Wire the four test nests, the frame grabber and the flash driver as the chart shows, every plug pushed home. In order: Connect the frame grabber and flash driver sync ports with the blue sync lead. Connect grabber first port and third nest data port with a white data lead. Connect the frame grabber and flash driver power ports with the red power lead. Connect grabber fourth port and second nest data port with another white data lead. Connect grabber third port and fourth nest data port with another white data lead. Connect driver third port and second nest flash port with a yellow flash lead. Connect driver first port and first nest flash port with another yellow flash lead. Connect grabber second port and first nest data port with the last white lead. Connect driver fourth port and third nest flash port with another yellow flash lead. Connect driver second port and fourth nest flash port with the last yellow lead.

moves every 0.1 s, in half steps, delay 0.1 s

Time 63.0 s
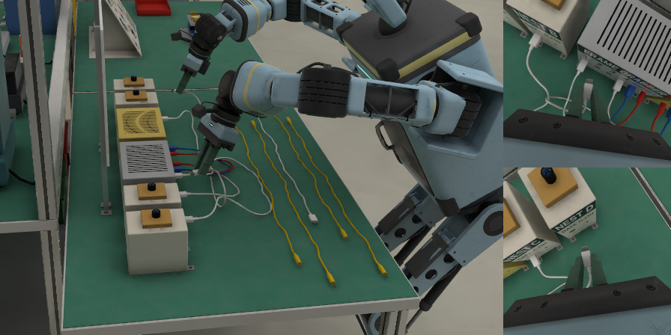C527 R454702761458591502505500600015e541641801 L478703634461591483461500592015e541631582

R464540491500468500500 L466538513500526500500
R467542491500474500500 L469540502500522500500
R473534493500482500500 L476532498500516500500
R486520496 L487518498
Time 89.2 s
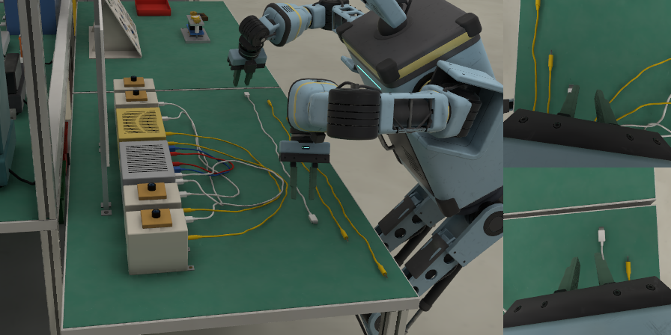C527 R503707799487591540595500530028e578653818 L541707610503591458400499491030e552633561

R519512545500518500500 L526512517500482500500
R510506522 L514508508
L505504501502498499500
R500500500
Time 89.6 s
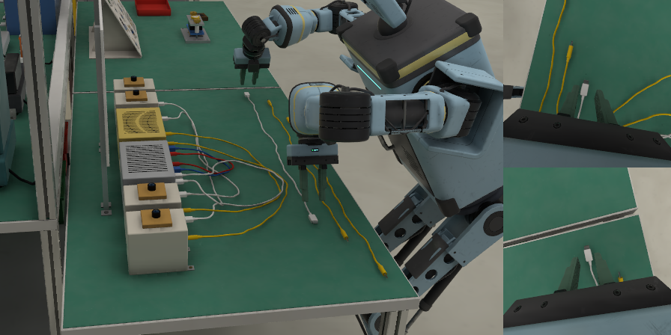C527 R507709808492591541598500520028e582655818 L546710613508591458402500481030e551635563

hold
R500504500500500500497 L498502501500500500495
R499520503 L500520500
R499538505 L500540500
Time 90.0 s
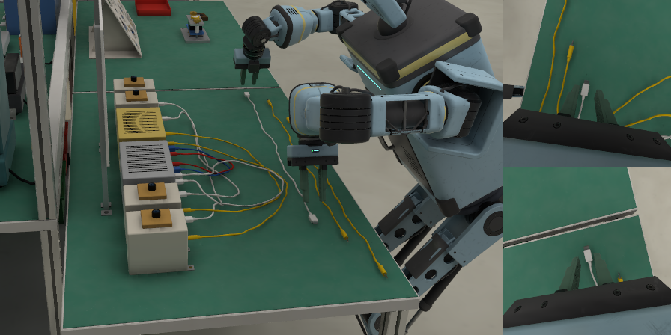C527 R507710808492591541598500520025e581655818 L546710613508591459402500480025e550636563

R498544504 L500544500
R499538503 L500538500e492516507
R500528500501500502500 L500530500
R501522502501500502497 L501522502500502500497
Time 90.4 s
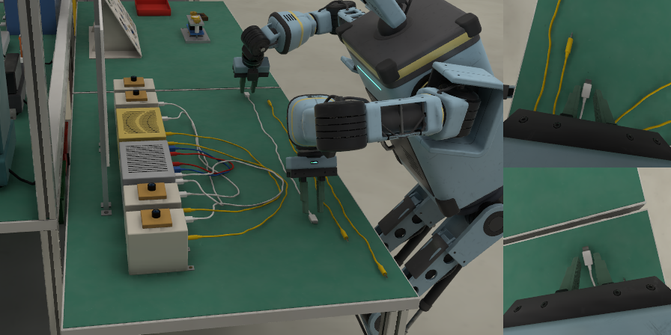C527 R507719809492591541598500520025e580656818 L547719613508591459402500480025e549641564

R500510500
R500504500 L500504500500500500500
hold
hold
hold
